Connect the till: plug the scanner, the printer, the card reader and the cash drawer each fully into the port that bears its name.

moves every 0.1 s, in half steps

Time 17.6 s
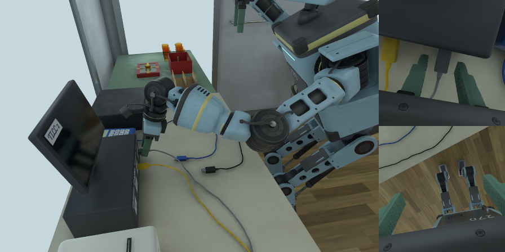C534 R545544471501600500507500600110e564513541 L461618393466594494483500599038e550589373

L549454505500504500500
L574462504500508500500
L592488504501514498500
L598516505501516498500
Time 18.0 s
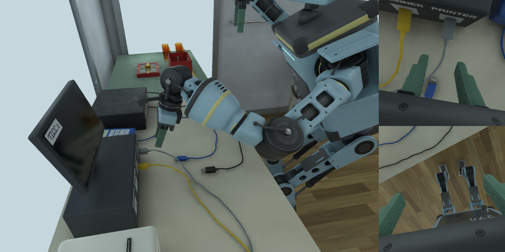C534 R545544471501600500507500600110e564513541 L476610394465594496489500599038e557590364

L593536507501514498500
L580540507501512498500e559516451
L558536505e546508463
L535526502
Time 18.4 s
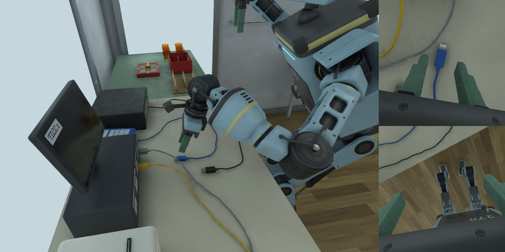C534 R545544471501600500507500600110e564513541 L493618396466594499497500600038e569594353

L515514501
L504504500500502500500
L500500500
L500500500500500500500
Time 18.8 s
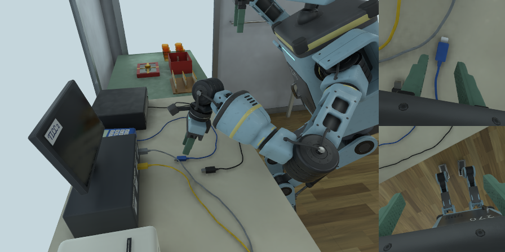C534 R545544471501600500507500600110e564513541 L495620396466594499498500600038e571595352

L497504501
L494514499
L491528500
L489538499
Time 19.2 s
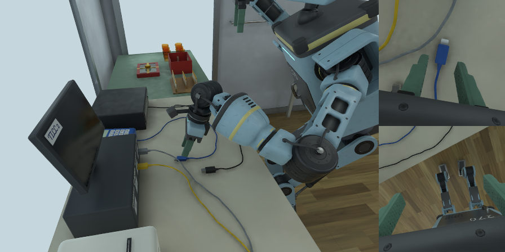C534 R545544471501600500507500600110e564513541 L494623396466594499498500600038e571596353

L489540499
L491532500
L496522500
hold
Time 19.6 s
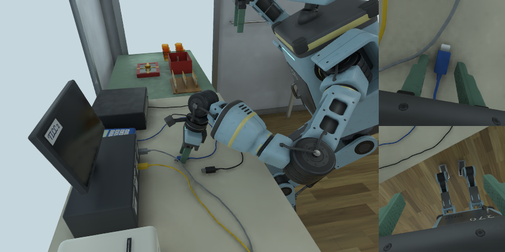C534 R545544471501600500507500600110e564513541 L492630396466594499498500600038e571598354

L500502500
hold
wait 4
L497500501
hold
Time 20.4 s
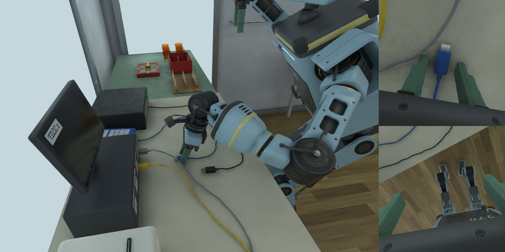C534 R545544471501600500507500600110e564513541 L492630396466594499498500600038e571599354

L500500500
hold
L500500500500500500462
L500500500
hold
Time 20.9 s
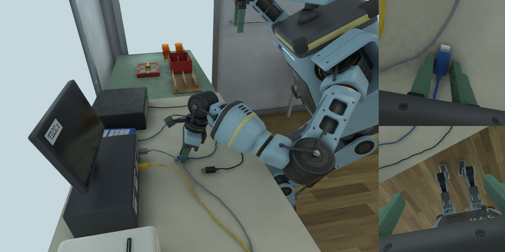C534 R545544471501600500507500600110e564513541 L491630396466594499498500600017e571599354

hold
hold
L502486501
L503470499
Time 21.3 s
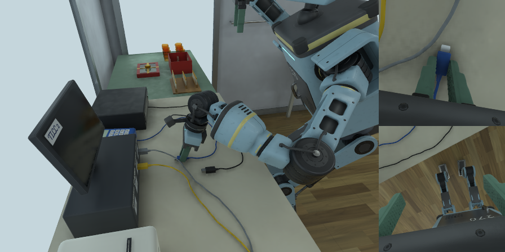C534 R545544471501600500507500600110e564513541 L492629396466594499498500600017e571598354

L504444497500498500500
L505424496
L495428470500494500500
L482450439500492500500
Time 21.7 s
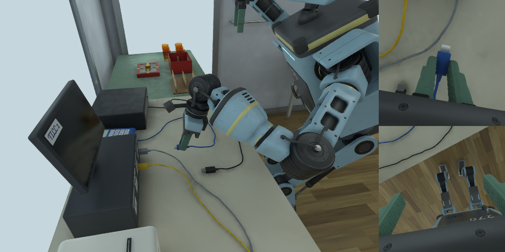C534 R545544471501600500507500600110e564513541 L492615393466594498496500600017e569593353

L471474416501490498500
L465492406500488500500
L460502403500488500500
L458508407499490502500
